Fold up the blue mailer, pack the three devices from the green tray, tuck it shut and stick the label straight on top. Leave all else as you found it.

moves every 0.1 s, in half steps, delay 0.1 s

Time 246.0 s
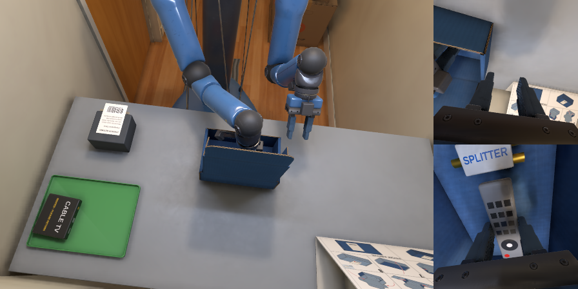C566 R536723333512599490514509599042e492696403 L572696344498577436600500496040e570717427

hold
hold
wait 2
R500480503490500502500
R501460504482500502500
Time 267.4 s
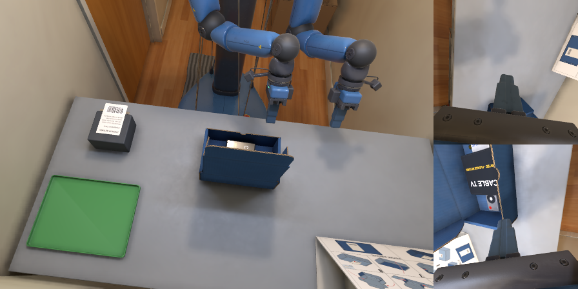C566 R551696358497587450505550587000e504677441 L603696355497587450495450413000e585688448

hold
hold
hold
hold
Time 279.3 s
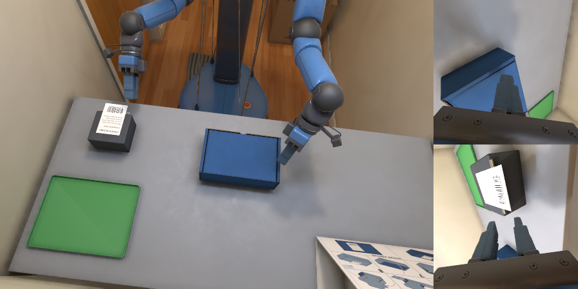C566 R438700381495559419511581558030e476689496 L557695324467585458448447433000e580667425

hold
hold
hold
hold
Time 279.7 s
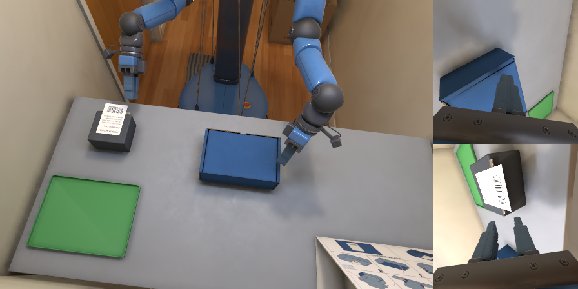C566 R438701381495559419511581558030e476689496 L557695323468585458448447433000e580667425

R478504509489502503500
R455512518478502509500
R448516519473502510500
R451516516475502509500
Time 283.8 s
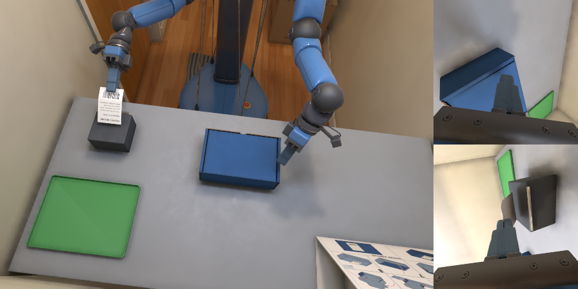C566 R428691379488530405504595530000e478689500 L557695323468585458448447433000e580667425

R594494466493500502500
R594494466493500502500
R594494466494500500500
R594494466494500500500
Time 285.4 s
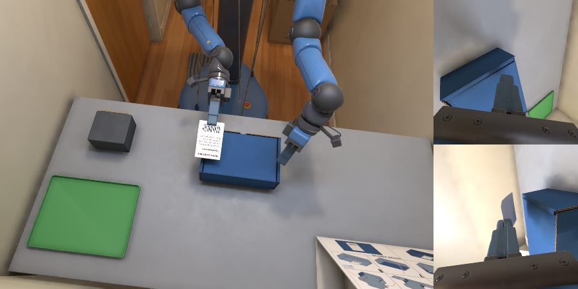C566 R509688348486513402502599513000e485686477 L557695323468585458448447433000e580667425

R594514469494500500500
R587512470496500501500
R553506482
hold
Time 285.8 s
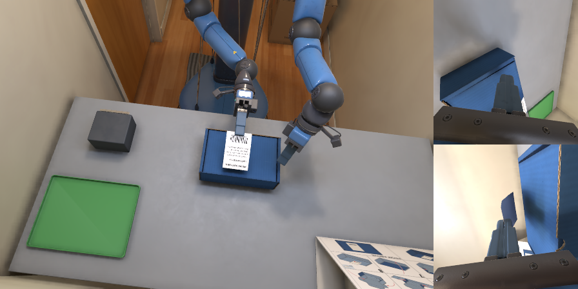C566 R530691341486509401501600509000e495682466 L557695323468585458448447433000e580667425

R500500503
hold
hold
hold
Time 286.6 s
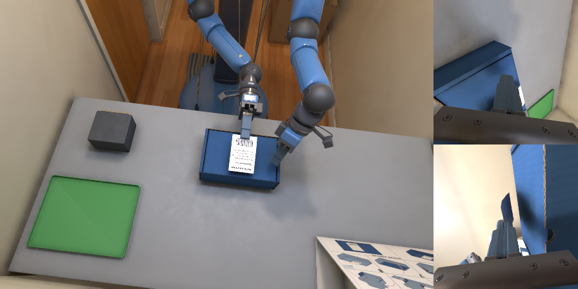C566 R530697342487509401501600509000e495682467 L544696323468585458448447433000e574666424

R500524508 L411504494
R502522510 L418508496
R501512504 L446522498
L475536500
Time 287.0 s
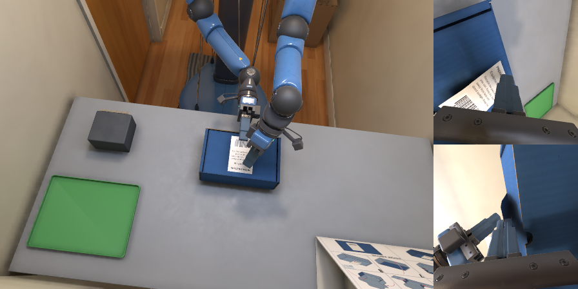C566 R530701344487509401501600509000e495682467 L527698322468585458448447433000e566663422

L493534502
L499526501
L501514501
hold
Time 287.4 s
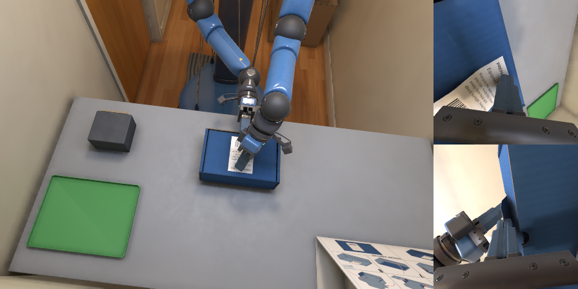C566 R530701343487509401501600509000e495682467 L526704322467585458448447433000e566664423

R500500503
hold
R500498503499500499514
R500494503
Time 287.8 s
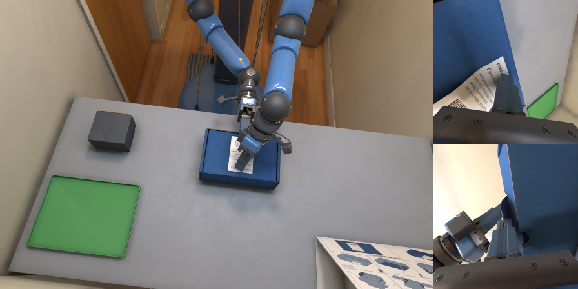C566 R530701343487509401501600509000e495682467 L526704322467585458448447433000e566664423

R500492503
hold
hold
hold
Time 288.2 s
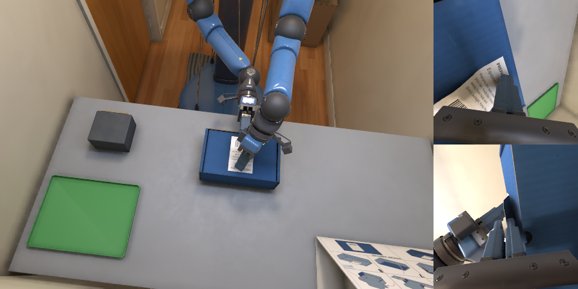C566 R530700344487509401502600509015e494682468 L526704322467585458448447433000e566664423

R500500500
hold
L500506500
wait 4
R499500496
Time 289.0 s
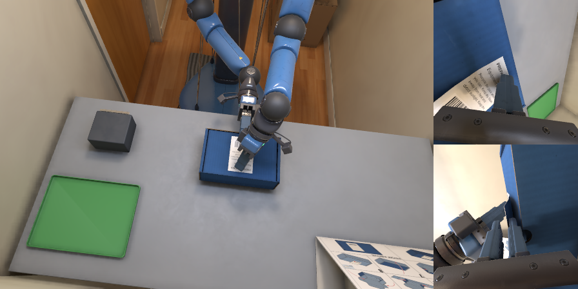C566 R530700344487509401502600509015e494683468 L526704322467585458448447433000e566664423

hold
hold
R500502500
hold
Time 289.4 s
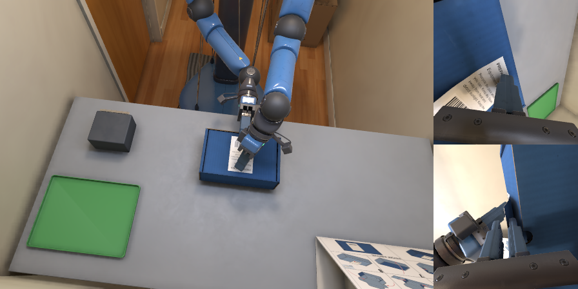C566 R530700344487509401502600509015e494682468 L526704322468585458448447433000e566664423

R499500504501500501516
R492496526
R478492546506500500500
R447488543513500498500
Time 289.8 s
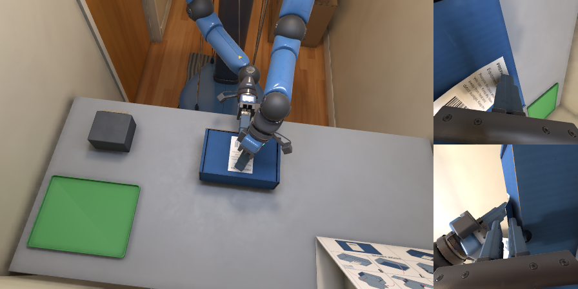C566 R528700348487510401501599510018e491685473 L526704322467585458448447433000e566664423

R416484532517502497500 L500504500
R403482526520502497500 L500492500
R403484526521500498500 L502480507
R404484527521500498500 L505478538
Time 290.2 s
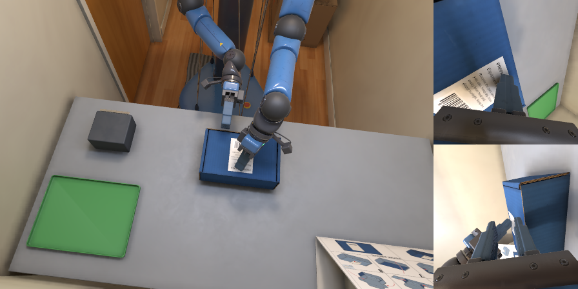C566 R510696355486524404503597524031e481688484 L526703322468585458448447433000e566664423

R404482530520500497500 L511492569
R404482530520500497500 L508514552
R411484528518500498500 L502526518
R448492516511500500500 L499508501
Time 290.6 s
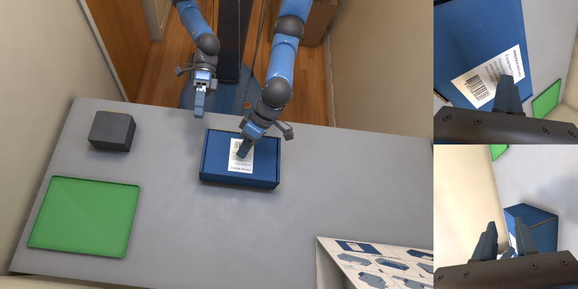C566 R486692363488540409506591540031e477689491 L527704332468585458448447433000e568671431

R484498502 L501482504
R500500497 L506478537
L511492569
L506514554
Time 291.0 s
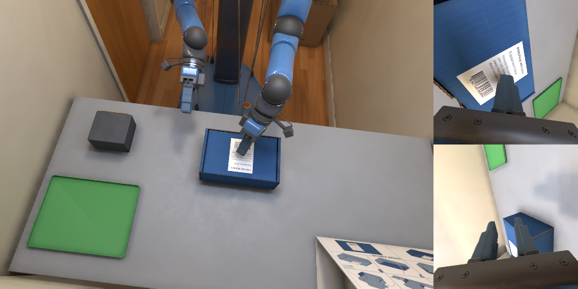C566 R484692363488542410506591542031e477689492 L528701337468585458448447433000e569675437

R500498503500500500500 L502526521
L499508501
L497482497
R500500497 L499480499
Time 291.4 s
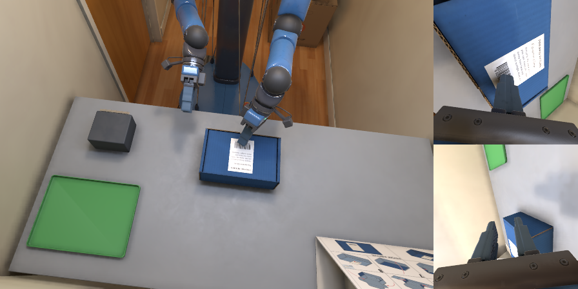C566 R484692364488542410506591542031e477689492 L529703342468585458448447433000e570676439

hold
hold
hold
hold
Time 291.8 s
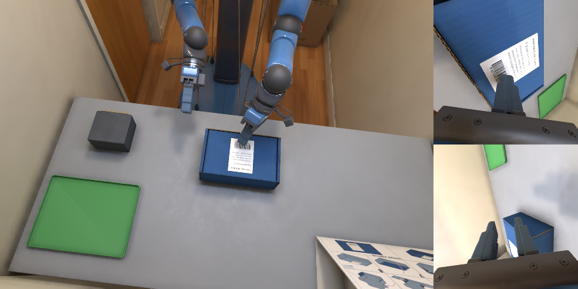C566 R484692363488542410506591542031e477689491 L529701342468585458448447433000e569676439

hold
hold
L499500499
hold
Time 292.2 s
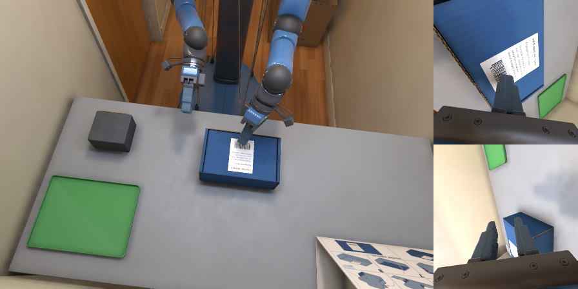C566 R484692363488542410506591542031e477689491 L528701342468585458448447433000e569676439

hold
hold
L518474507500500500530
L540450511
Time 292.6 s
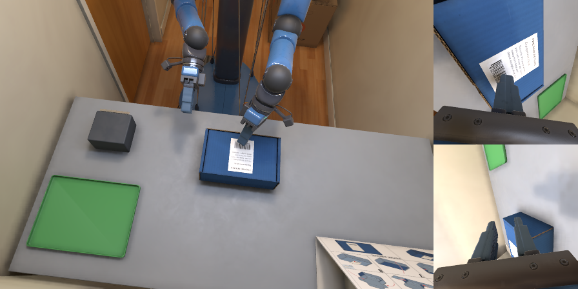C566 R484692363488542410506591542031e477689491 L531697343468585458448447433000e570676439

L561460509
L579480507
L588490507
L588492507
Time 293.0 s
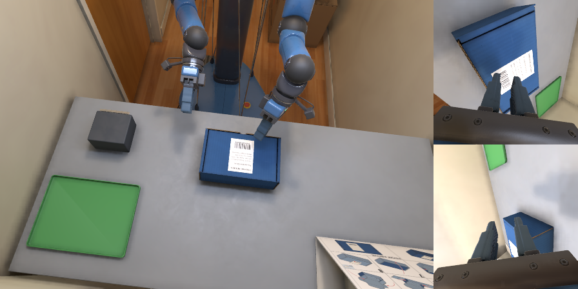C566 R484692363488542410506591542031e477689491 L549692344467585458448447433030e576678440

L585492507
L585492507
L586492506
L581492506
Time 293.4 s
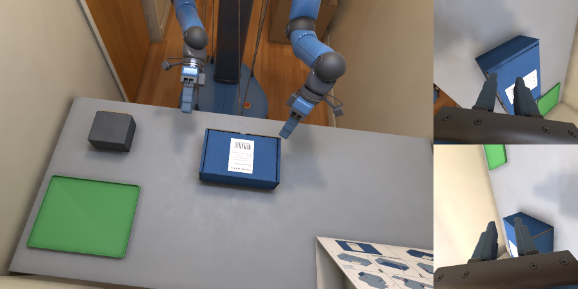C566 R484692363488542410506591542031e477689491 L565691345467585458448447433030e584678441

L550494503
L516498501
hold
hold
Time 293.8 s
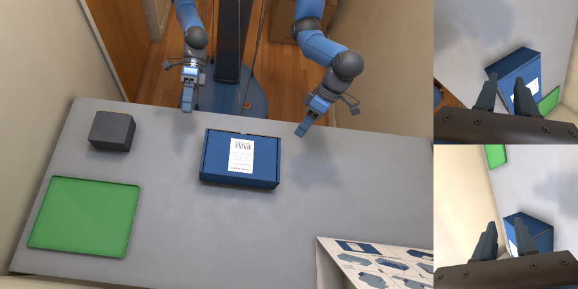C566 R484692363488542410506591542031e477689492 L572690346467585458448447433030e586678441

hold
hold
hold
hold
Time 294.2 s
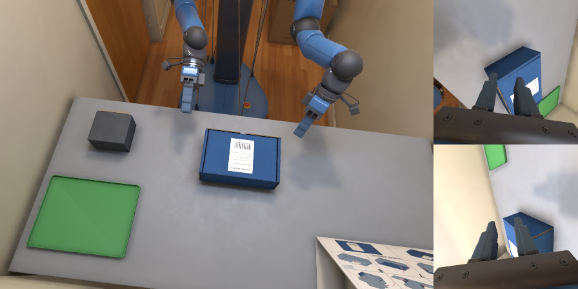C566 R485692363488542410506591542031e477689491 L572690346468585458448447433030e586678441

hold
hold
hold
hold
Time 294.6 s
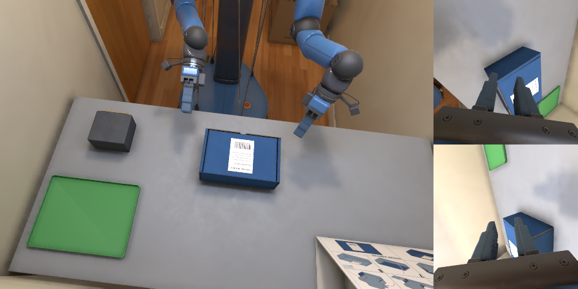C566 R484692363488542410506591542031e477689491 L572690346468585458448447433030e586678441

hold
hold
hold
hold
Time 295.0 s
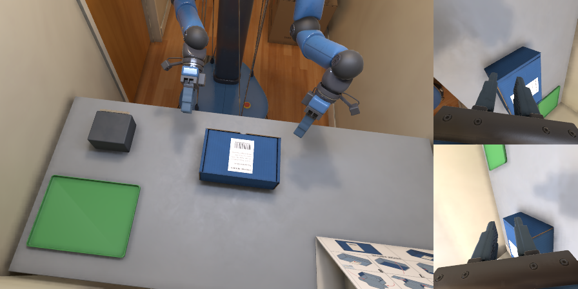C566 R484692363488542410506591542031e477689491 L572690346468585458448447433030e586678441

done
